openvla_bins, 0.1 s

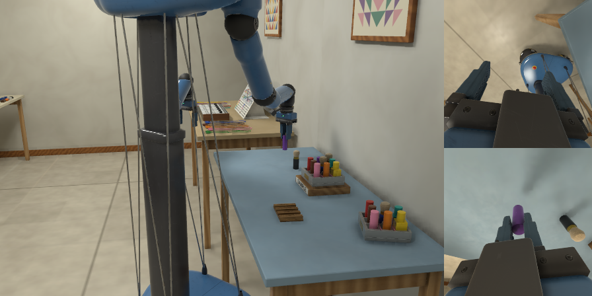R 317 -58 2046, 2 96 27, 69 19 -70, 23. L -182 -131 2167, 1 96 27, 79 16 -59, 94. Base. Camera 625, -1 -96 -27

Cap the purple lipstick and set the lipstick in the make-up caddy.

141 120 112 128 128 128 37 128 128 128 128 128 128 255 128 128 128
